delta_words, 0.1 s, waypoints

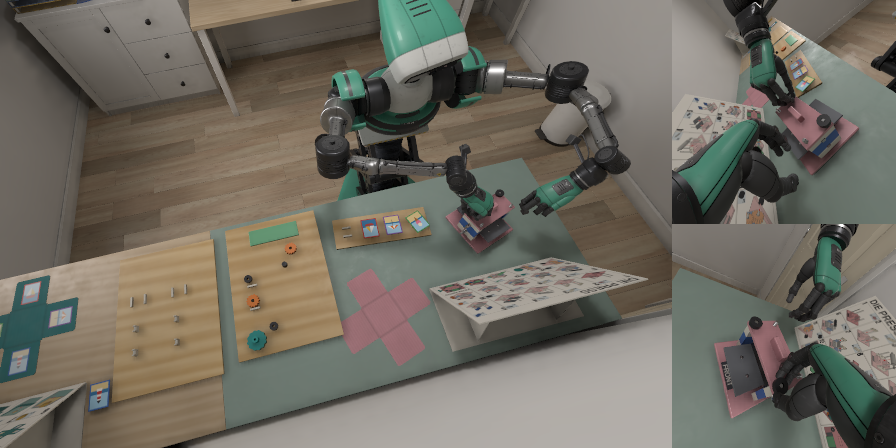R 389 900 471, -1 100 0, 95 1 -30, 17, tips 14 31 124, 23 64 125, 6 63 124, -9 40 59, -21 39 53. L 566 873 470, 1 100 0, 94 -1 34, 34, tips 16 -22 124, 24 -71 125, 6 -72 125, -10 -41 67, -21 -39 60. Base. Camera 1021, -3 90 43, 100 4 0

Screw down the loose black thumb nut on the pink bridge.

R right 1 cw 36 close 15t503513496i499494498m500493497r500500499l500501499 L down 1 tipaway 0 close 1t501501500i500500500r500500500l500500500 B500500500
